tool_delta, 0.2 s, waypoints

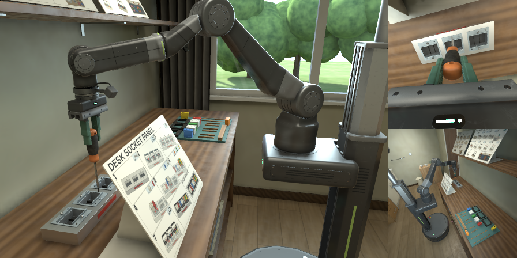R -296 294 789, 0 100 0, -34 0 -94, 31. Base. Camera 541, 0 32 95, 100 0 0

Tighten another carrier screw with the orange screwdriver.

R501506500501499446491 B500500500
